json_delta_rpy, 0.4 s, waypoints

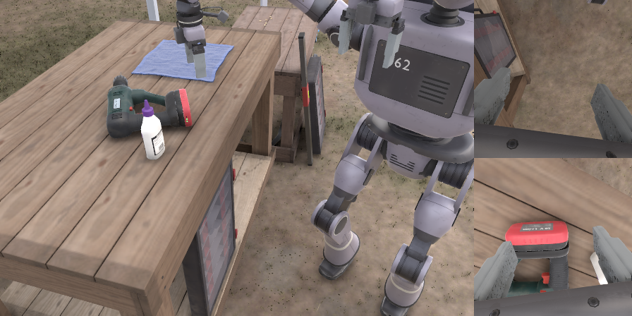R 426 -505 195, -4 1 -100, 48 88 -1, 88. L 337 -56 328, 0 0 -100, 0 100 0, 94. Camera 1105 280 697, -56 -53 -63, -67 74 -2

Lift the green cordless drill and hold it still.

{"right": {"position": {"x": 26.1, "y": -36.0, "z": -16.3}, "rotation": {"roll": -0.4, "pitch": 0.0, "yaw": -6.9}}, "left": {"position": {"x": 0.1, "y": 0.1, "z": -0.1}, "rotation": {"roll": 0.0, "pitch": 0.1, "yaw": 0.0}}}
